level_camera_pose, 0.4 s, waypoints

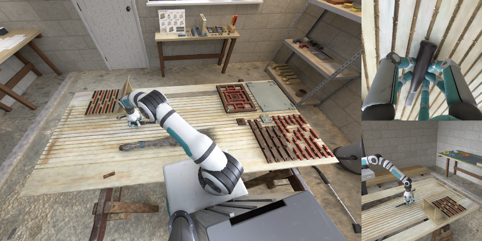R -361 840 541, 0 100 0, 52 0 85, 29, tips 0 -31 145, 22 3 142, 10 12 138, -2 20 141, -26 -10 144. Base. Head -15 56. Camera 1611, 0 83 56, 100 0 0
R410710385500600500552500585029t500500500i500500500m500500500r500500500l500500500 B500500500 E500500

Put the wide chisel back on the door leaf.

R410710385500600500552500585032t500498500i502499500m500500501r499501500l498500500 E501500
